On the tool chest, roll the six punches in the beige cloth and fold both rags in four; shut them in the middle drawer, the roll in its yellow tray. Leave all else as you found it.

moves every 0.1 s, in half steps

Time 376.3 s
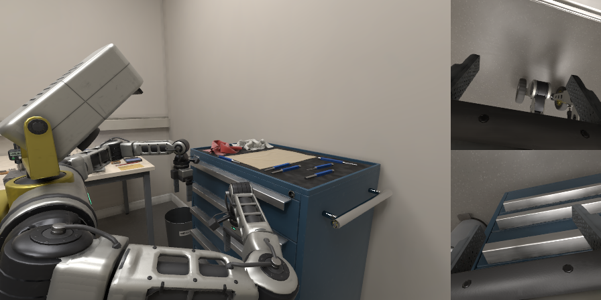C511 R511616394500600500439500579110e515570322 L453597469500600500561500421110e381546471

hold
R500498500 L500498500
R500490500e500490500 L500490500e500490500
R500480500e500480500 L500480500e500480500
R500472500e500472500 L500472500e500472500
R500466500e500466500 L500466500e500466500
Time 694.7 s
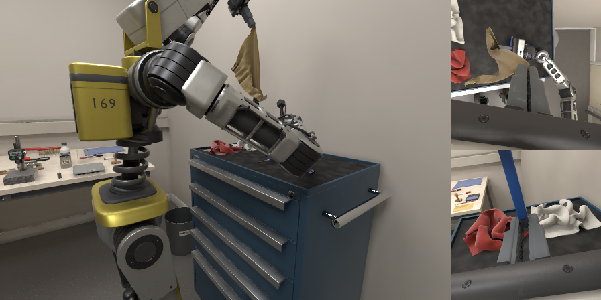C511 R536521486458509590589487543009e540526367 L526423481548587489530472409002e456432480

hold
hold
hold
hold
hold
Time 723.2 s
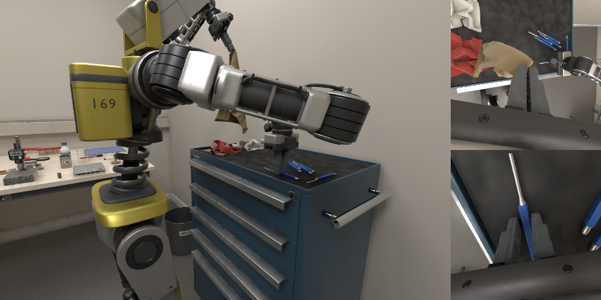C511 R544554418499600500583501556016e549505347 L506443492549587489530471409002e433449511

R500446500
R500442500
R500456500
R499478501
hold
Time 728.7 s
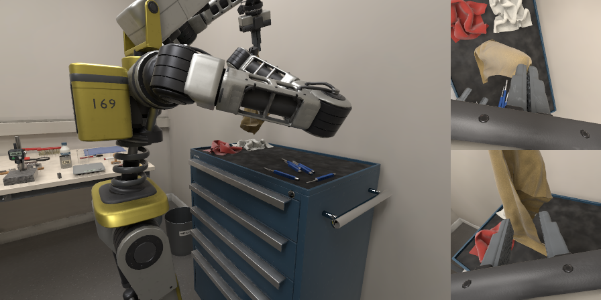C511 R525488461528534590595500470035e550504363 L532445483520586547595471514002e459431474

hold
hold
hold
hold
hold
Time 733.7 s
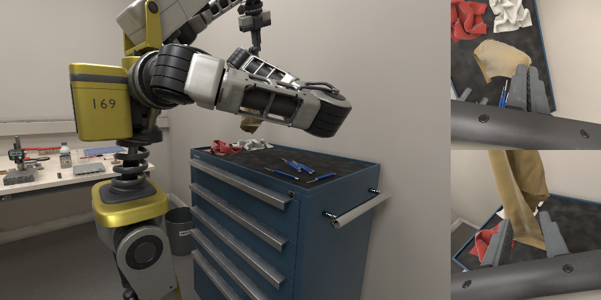C511 R525488461528534590595500470035e550504363 L532445483520586547595471514002e459431474

hold
hold
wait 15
R507508493496488499506
R517516486492476500500
R521518481490472499500
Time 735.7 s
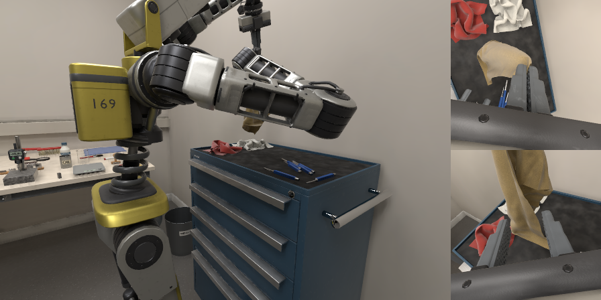C511 R527490460521537591598499478041e550504357 L532445483520586547595471514002e459431474

R520518483491470497500
R519518483493470499500
R519518480492470500500 L500500500
R519518480492470500500
R519518480493470499500
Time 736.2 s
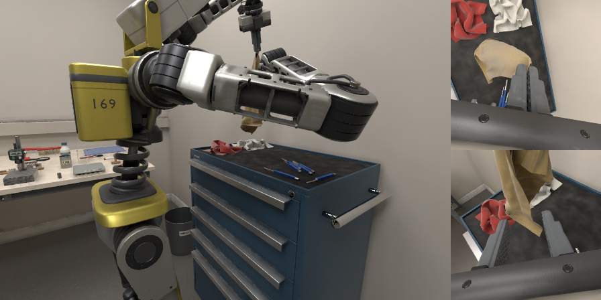C511 R532495455496544590600497506041e549502342 L532445483520586547595471514002e459431474

R518518481491472497500
R518518484491470497500
R516528501490468499500
R510538521490468499500
R506542531490468499500
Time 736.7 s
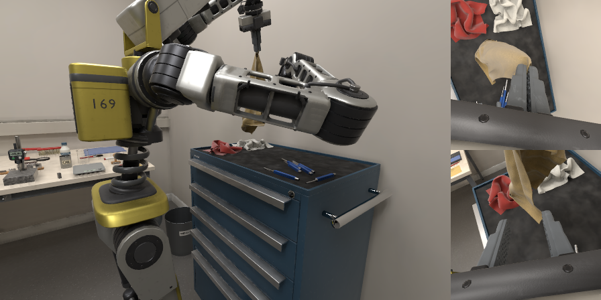C511 R537502454472551581594498534041e549504344 L532445483520586547595471514002e459431473

R508542530491468497500
R509542528491468497500
R508540527491470497500
R503524517494480497500
hold
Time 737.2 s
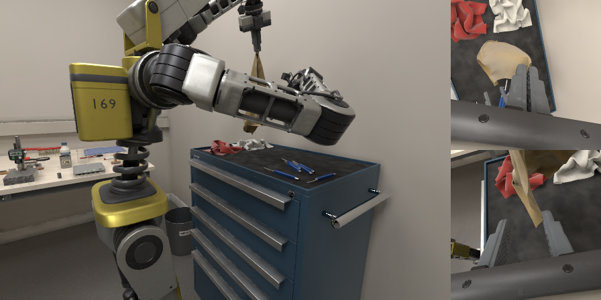C511 R539512461452557567581500558041e549507359 L532445483520586547595471514002e459431473

R501500499
R501500499500502500500
hold
hold
hold
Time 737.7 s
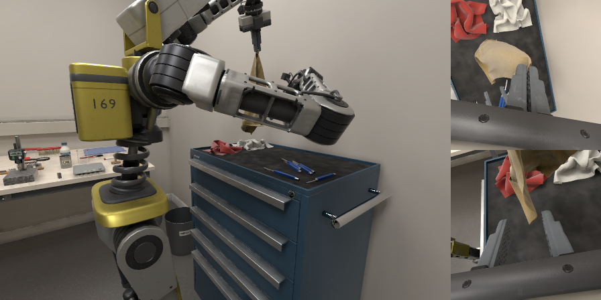C511 R539512461453557567582500558041e549507359 L532445483520586547595471514002e459431474

hold
hold
hold
hold
hold
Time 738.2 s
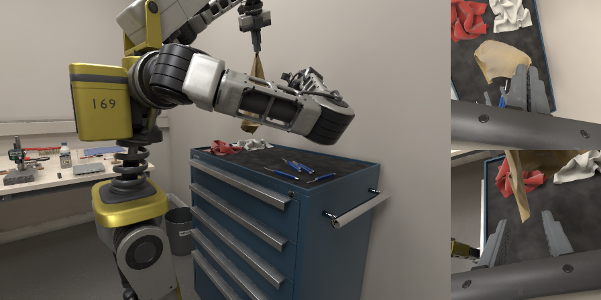C511 R539512461453557567582500558041e549507359 L532445483520586547595471514002e459431474

hold
hold
hold
hold
hold
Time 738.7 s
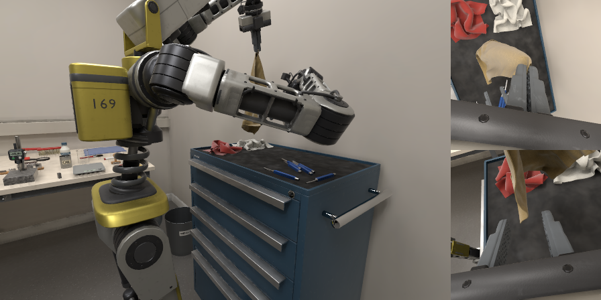C511 R539512461453557567582500558041e549507359 L532445483520586547595471514002e459431474

hold
hold
hold
hold
hold
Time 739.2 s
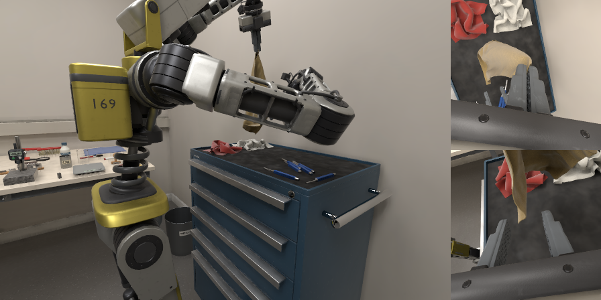C511 R539512461453557567582500558041e549507359 L532445483520586547595471514002e459431474

R493506510500500500490
R488512519
R483516523
R485516524
R486516523
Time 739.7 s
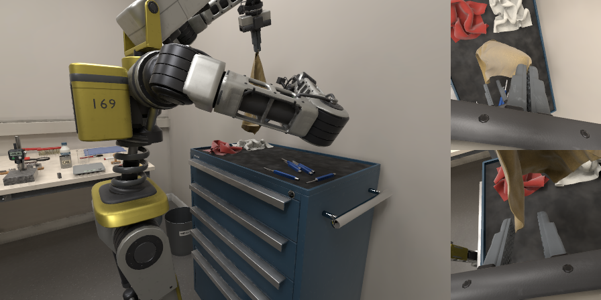C511 R535515466453557567582500558031e549508362 L532445483520586547595471514002e459431474

R486512520
R492508511
hold
R500500500
hold
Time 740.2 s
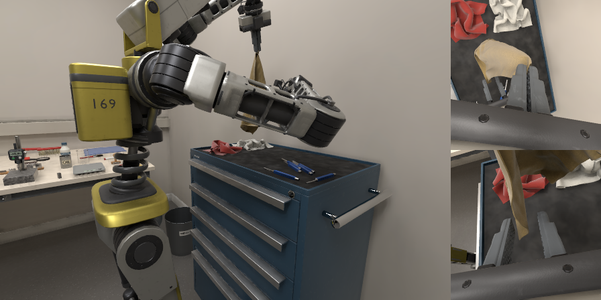C511 R534516468453557567582500558031e548509364 L532445483520586547595471514002e459431473

hold
hold
hold
R500500500500500500469
hold
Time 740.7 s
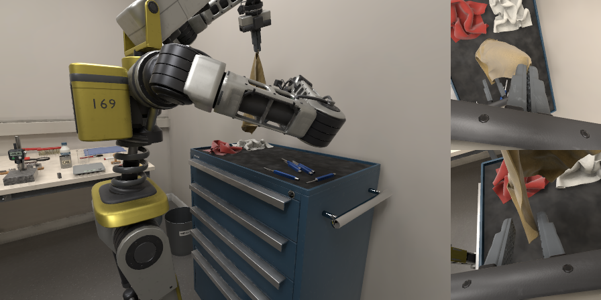C511 R534516468453557567582500558013e548509364 L532445483520586547595471514002e459431473

hold
hold
hold
hold
hold
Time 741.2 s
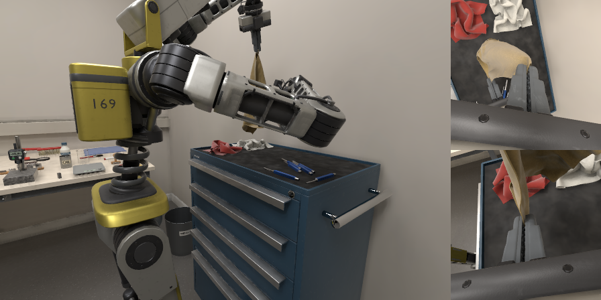C511 R534516468453557567582500558002e548509364 L532445483520586547595471514002e459431474

hold
hold
hold
hold
hold
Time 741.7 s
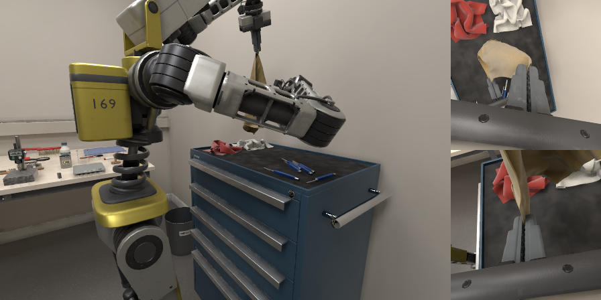C511 R534516468453557567582500558002e548509364 L532445483520586547595471514002e459431474

hold
hold
hold
hold
hold
hold
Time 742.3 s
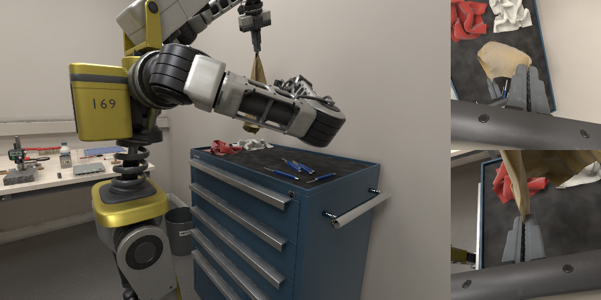C511 R534516468453557567582500558002e548509364 L532445483520586547595471514002e459431474

R514494514500494486500 L489496495494496494500
R527490526500488472500 L479492490488494489500e466484520
R533486532499486469500 L472488492487494485500e454478522
R533486532501486467500 L472488489487494485500e455484523
R534486531499486466500 L474490486486494486500e461490526
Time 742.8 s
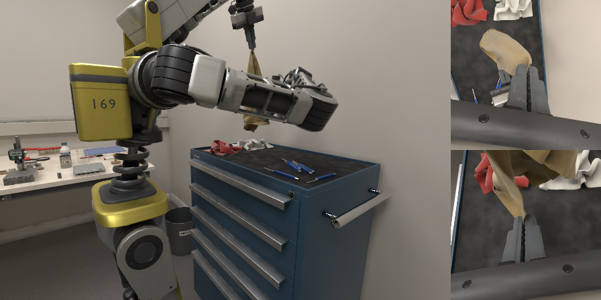C511 R541513475461568562572481567002e549502374 L526443480528588539590462522002e451427478

R536486532499486466500 L476492488486494486500
R536484532501486467500 L474496489487492485500
R532482531501486467500 L477502489487492485500
R532478531501486467500 L477504486487494485500
R530478532501486465500 L477504486487494485500
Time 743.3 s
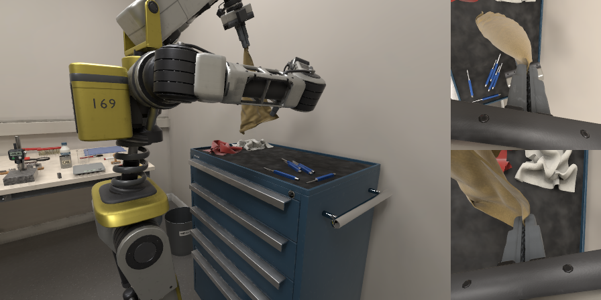C511 R551508484475578558553461575002e546491385 L519443477538587531582453532002e441427486

R532478533501488465500 L477506489487494485500
R530476532501488467500 L477506489486494486500
R529476531501486467500 L480512489486494486500
R527476529501486467500 L483518489487492485500
R526474531501486467500 L484522490488492486500
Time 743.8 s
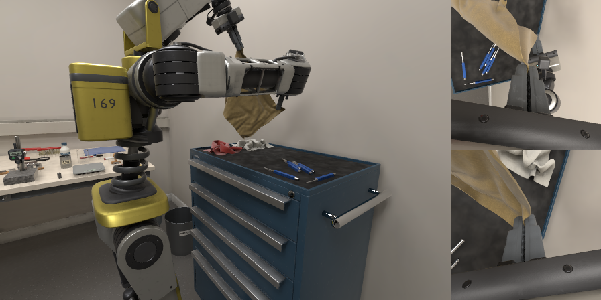C511 R559502492493583556529448580002e541481396 L514446474548584523572447544002e431429494

R526472531499486466500 L484520490488494486500
R526472531499486466500 L483520489487494485500
R525472529501486467500 L481522490487494485500
R520472528502486466500 L486528492486494486500
R519472527502486466500 L491532494486494486500
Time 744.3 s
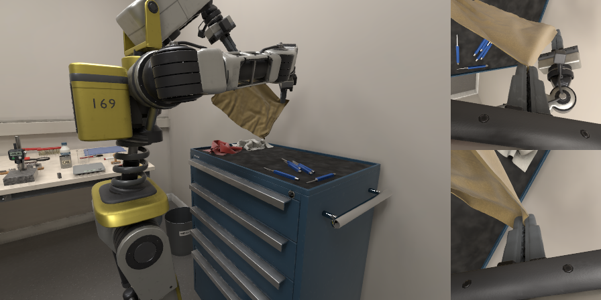C511 R565494500511582556500443582002e534473405 L510453471559579516562443554002e423433501

R519472527501486467500 L494536494487494485500
R517470525501488467500 L493536493487494485500
R516470527499488466500 L491534494488494486500
R516470527499486466500 L491534494488494486500
R513470524501486467500 L496538499487492485500
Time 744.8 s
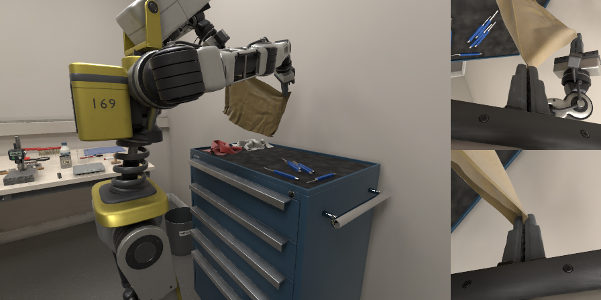C511 R569486507528576559473447581002e524467412 L508463470569572511550442564002e416439507

R510470521501486467500 L500542500487492485500
R509470520501486467500 L501544499486494486500
R507470521501486467500 L503544500487494485500
R506468523499486466500 L503542500487494485500
R506470520501486467500 L501540499488494486500
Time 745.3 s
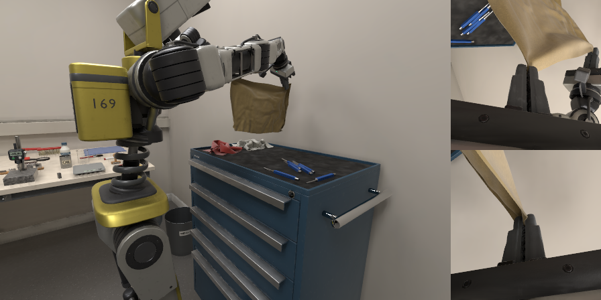C511 R571478512542565564448460575002e520465415 L509474470578562507538444574002e412447512

R503482511501492482500 L500526500493496493500
R504496501501498493500
hold
hold
R501500501
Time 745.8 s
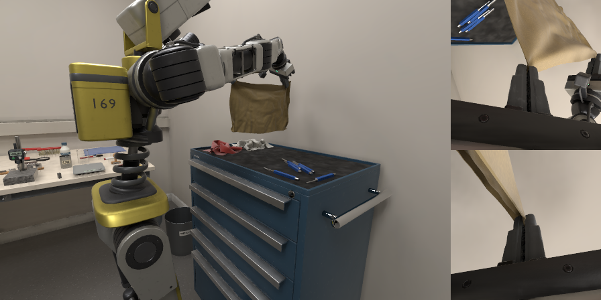C511 R571477513544562565444463574002e522465414 L509477470579561507536445576002e411449514

hold
hold
hold
R500500500500500500500
hold
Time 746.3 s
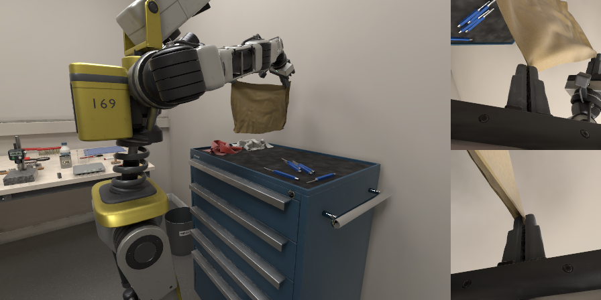C511 R571476513544562565444463574002e521465414 L509477470579561507536445576002e411449514

hold
hold
hold
hold
hold
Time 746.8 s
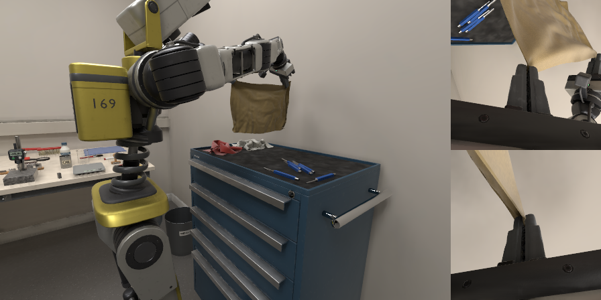C511 R571476513544562565444463574002e521465414 L509477470579561507536445576002e411449514

hold
hold
hold
hold
hold
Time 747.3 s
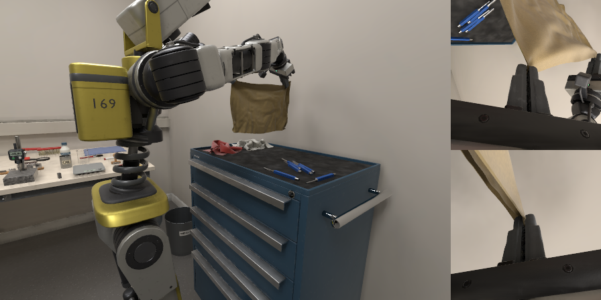C511 R571476513544562565444463574002e521465414 L509477470579561507536445576002e411449514

hold
hold
hold
hold
hold
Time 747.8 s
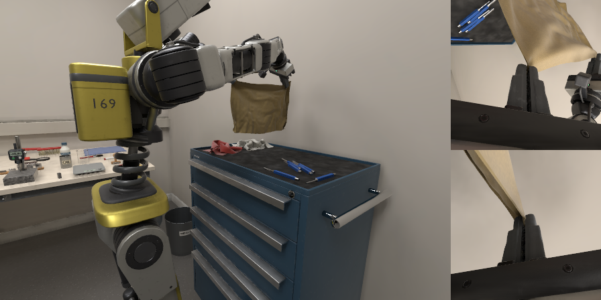C511 R571476513544562565444463574002e521465414 L509477470579561507536445576002e411449514

hold
hold
hold
hold
hold
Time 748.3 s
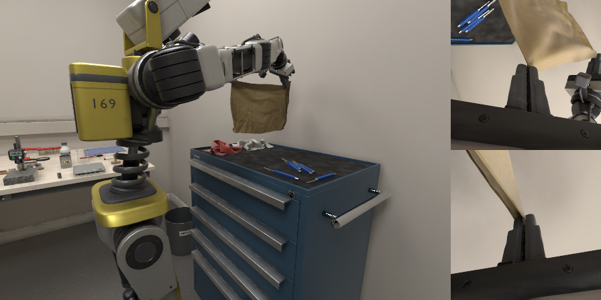C511 R571476513544562565444463574002e521465414 L509477470579561507536445576002e411449514

hold
hold
hold
hold
hold
hold
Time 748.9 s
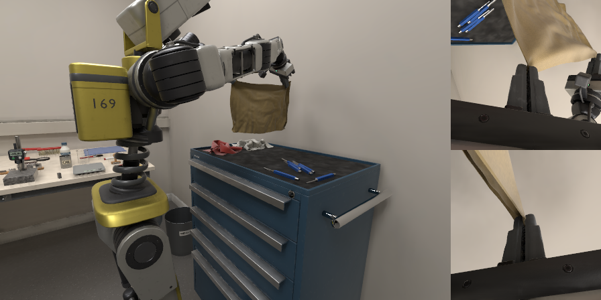C511 R571476513544562565444463574002e521465414 L509477470579561507536445576002e411449514

R489510517504502499500 L490510510497504503500
R477520533510504496500 L482520519493506507500
R470526540513504496500 L478524523492508509500
R471524539513504496500 L479522524493508510500
R472522537513506496500 L481522523493508510500
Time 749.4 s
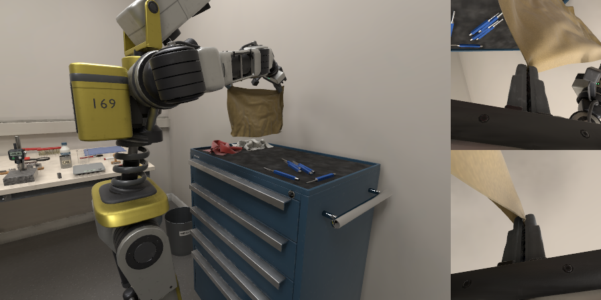C511 R565482522548555569445457572002e520468416 L505482475575566499544452576002e406456517

R471522539513506496500 L479524522493508510500
R472522540513504496500 L478524523493508510500
R475526534511504494500 L479526522493508510500
R485536521507504496500 L487536513494506509500
R496546510 L496546504497506509500
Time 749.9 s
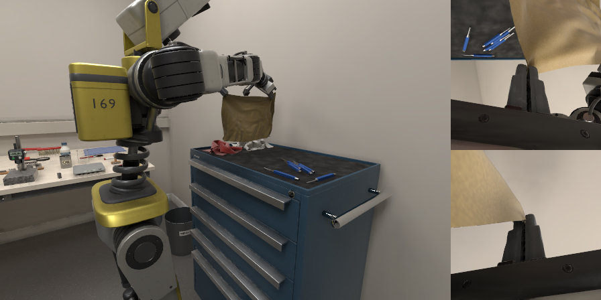C511 R558490530552547571447453570002e515473421 L500490481570571491552459575002e400464519

R503550503 L497552500499506510500e504508501
R504550501 L497552500499504510500e504504501
R503552500 L496552499499504510500
R504550499 L499550496500504508500
R513542490499498501500 L505542489502504507500
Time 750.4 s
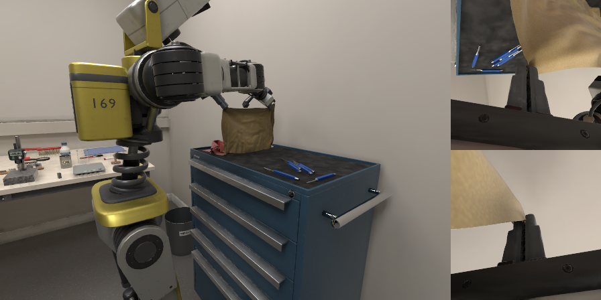C511 R558503530552547571446453570002e518480420 L500503481564576488558463573002e401466520

R521534478494498503500 L512534479504502507500
R525528471494498503500 L518528473506500506500
R525526471494496503500 L519528471504500504500
R526526473492496503500 L518528473503500506500
R525528471492496503500 L518530473503500506500
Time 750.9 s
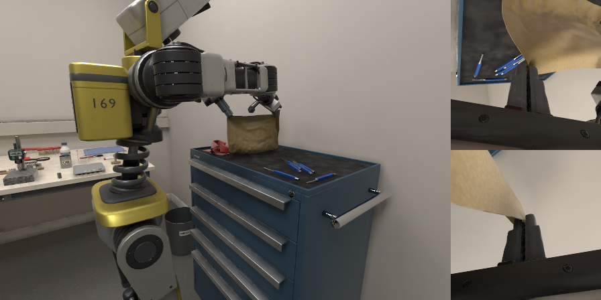C511 R563511523548553570445456571002e526482414 L505511474560579492559463572002e412463520

R529536467492498503500 L521536467506500506500e559478490
R533544460492498503500 L528542460507502507500e573476487
R536546457489496503500 L530546457507502507500e582484484
R536546457489496503500 L530548457506500506500e585490482
R535546458489496503500 L529548458507500504500
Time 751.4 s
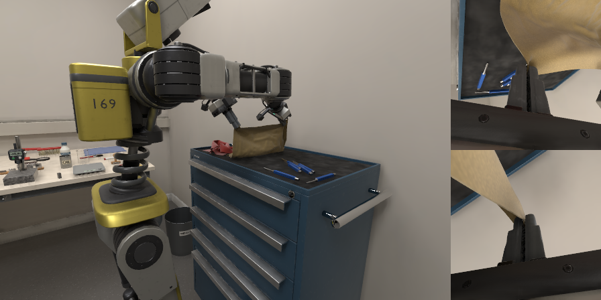C511 R571522513544561566444460573002e534486406 L513522464556583497561461569002e431459517

R535544458490496502500 L529546458509500506500
R532542461493498502500 L526542461507500507500
R528538466494498503500 L523538464506500506500
R526536467494498503500 L521536467504500504500
R526536470494498500500 L522536468506500506500
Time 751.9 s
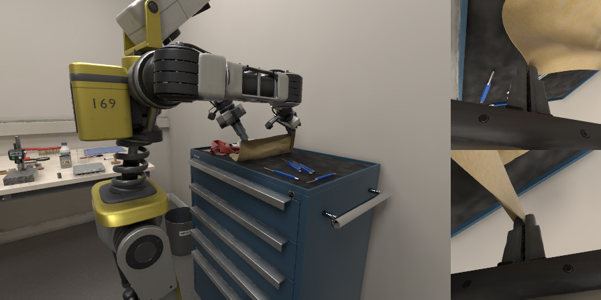C511 R579533503541566563444463574002e539490399 L520533455552585502563460567002e450460510

R526536470494498500500 L522536468506502506500
R526536467496498501500 L522536468506502506500
R526534467496498501500 L522536468507500504500e553510459
R526534470496498501500 L522536468507500504500e552510458
R522532474496500501500 L518534473504500504500
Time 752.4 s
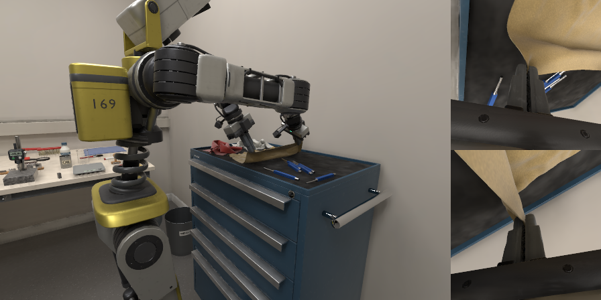C511 R585543495539569561443466575002e542494393 L526543447548587507565459564002e465463500

R518530478496500499500 L514532477504500504500
R515530481 L514530480
R515530481497500500500 L514530480503500503500
R517528483496500499500 L514530480503500503500
R514526486 L511528480503502503500
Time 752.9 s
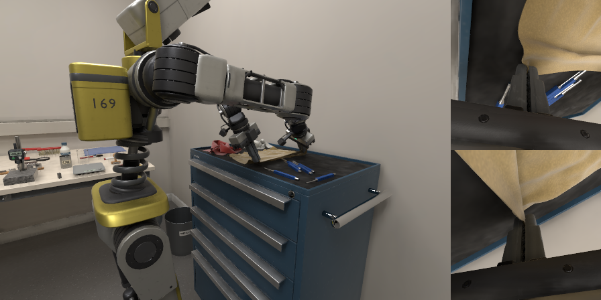C511 R589550490539570559443468576002e543498391 L530551442546588510566459563002e473469493

R508518489 L507516487503502503500
L501506493
L500500497500500500500
L499500499
R500500503499500499520 L499500499500500500514
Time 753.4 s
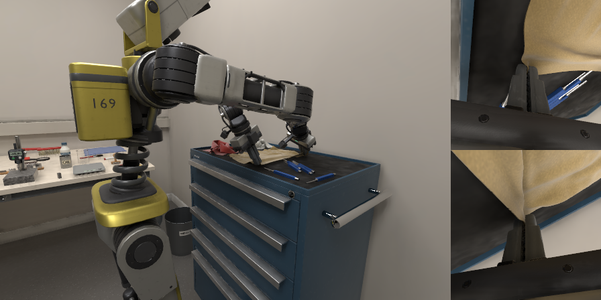C511 R590552489539571559443469576005e543499390 L530552441545588511566458562002e474470491

hold
hold
R500500500
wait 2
R501500499 L500500500
R510498493 L493496493
R517494486 L486492486
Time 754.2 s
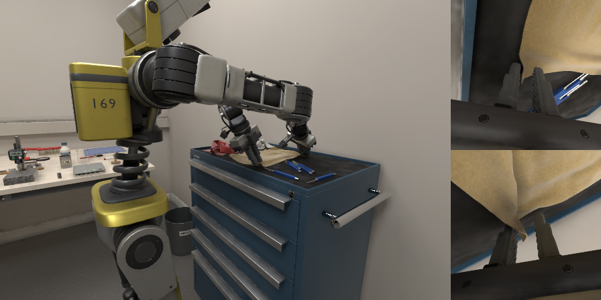C511 R590552488540571559442470576022e543499390 L529552441545589511566458562016e475470491

R522492480 L481490482
R519490480 L481488485
R510478479 L482470496
R502466474 L482450510e476460513
R497458472 L481442517
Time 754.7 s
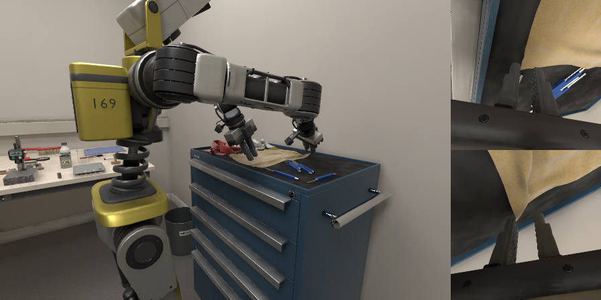C511 R594547482540571559442470576022e547496384 L525545439545588511566458562016e472465492

R495458473 L479444522
R498460473 L471456547499502504500
R497462475500502503500 L460470573496502507500
R492474473500512508500 L453478583494502509500
R487488473500526514500 L452480584494502509500e406494562
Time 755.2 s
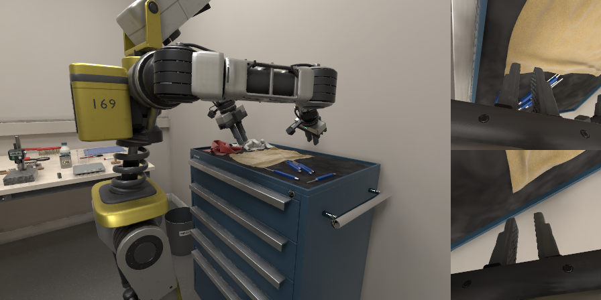C511 R593537475540572557446468578022e550490375 L515534453542590508569463562016e455459506

R485496472499532516500 L453480583496502510500e405494553
R485496472499532516500 L453478583496502510500e403502546
R484498471500532517500 L455478584496502510500e400510540
R483498472500532517500 L455478584496500510500e402514533
R483496472499532516500 L455478584494500509500e403518526
